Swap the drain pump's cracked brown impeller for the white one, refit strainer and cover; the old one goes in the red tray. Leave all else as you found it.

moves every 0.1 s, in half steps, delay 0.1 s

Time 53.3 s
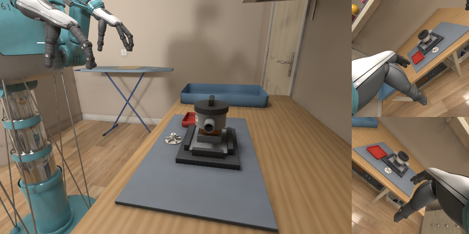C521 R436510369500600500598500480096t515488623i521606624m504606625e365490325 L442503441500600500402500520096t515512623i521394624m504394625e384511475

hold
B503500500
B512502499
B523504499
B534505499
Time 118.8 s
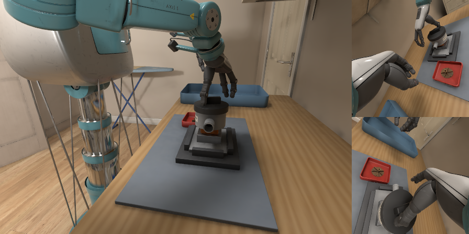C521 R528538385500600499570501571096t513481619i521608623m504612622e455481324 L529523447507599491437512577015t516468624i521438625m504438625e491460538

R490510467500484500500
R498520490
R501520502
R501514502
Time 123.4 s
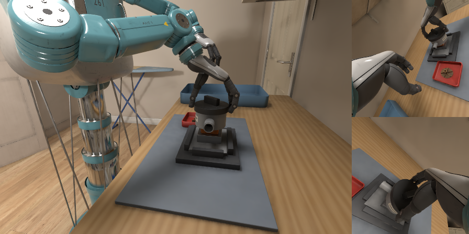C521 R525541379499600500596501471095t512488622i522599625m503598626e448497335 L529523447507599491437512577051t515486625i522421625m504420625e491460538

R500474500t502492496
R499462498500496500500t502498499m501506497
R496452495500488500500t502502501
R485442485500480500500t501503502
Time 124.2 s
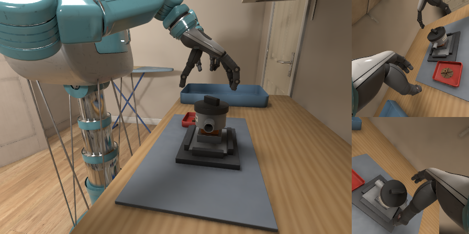C521 R518525373499600500599501488096t515482620i521611621m504612622e444490323 L529523447507599491437512577051t515487625i522420625m504420625e491460538

R424486429501472502500
R428486433501474502500
R438488440500474500500
R453492453500472500500
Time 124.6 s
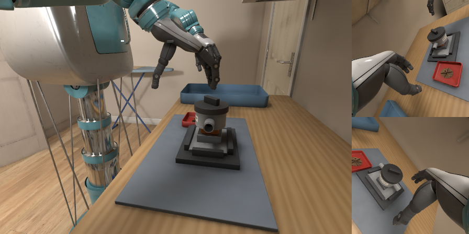C521 R502522358499600500600501508096t515482620i522611621m504612622e425478306 L529523447507599491437512577051t515487625i522420625m504420625e491460538

R465494465500476500500
R476496476500484500500
R485496485499492498500
R493498494500496500500
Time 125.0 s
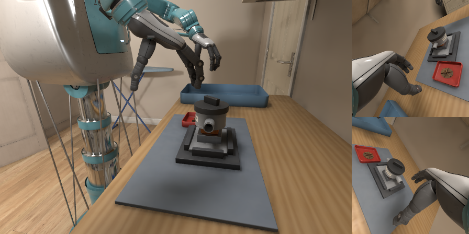C521 R494520350500600499597500524096t515482620i522611621m504612622e413465299 L529523447507599491437512577051t515487625i522420625m504420625e491460538

hold
R500502500500500500500
hold
R500500500
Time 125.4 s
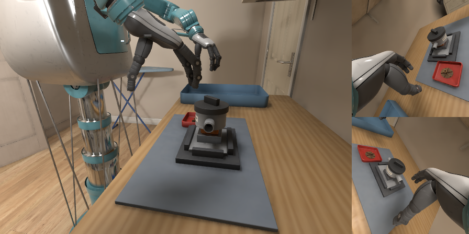C521 R493520349500600499597500526096t515482620i522611621m504612622e412464298 L529523447507599491437512577051t515487625i522420625m504420625e491460538

hold
hold
hold
hold
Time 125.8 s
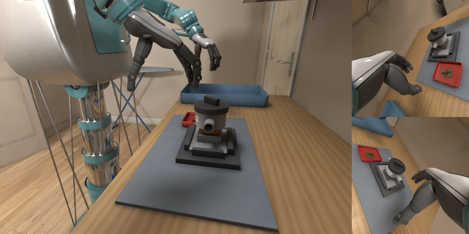C521 R493520349500600499597500526096t515482620i522611621m504612622e412464298 L529523447507599491437512577051t515487625i522420625m504420625e491460538

hold
hold
hold
hold
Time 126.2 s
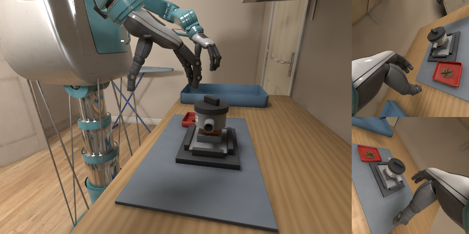C521 R493520349500600499597500526096t515482620i522611621m504612622e412464298 L529523447507599491437512577051t515487625i522420625m504420625e491460538

done
